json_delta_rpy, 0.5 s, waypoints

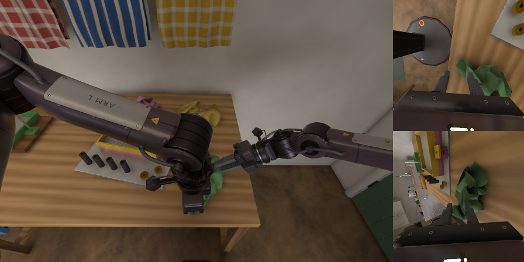R 443 -85 90, 1 82 -58, 0 -58 -82, 28. L 322 10 96, 0 0 -100, 100 8 0, 42. Base. Head 0 47. Camera 135 -2 596, 68 0 -73, 0 -100 0

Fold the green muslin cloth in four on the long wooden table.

{"right": {"position": {"x": 0.4, "y": -0.8, "z": 0.7}}, "left": {"position": {"x": -0.1, "y": -2.1, "z": -13.5}, "rotation": {"roll": 0.0, "pitch": 0.0, "yaw": -0.1}, "grip": 0.32}, "base": {"forward": 0.2, "left": 0.4, "turn_left": 0.0}}
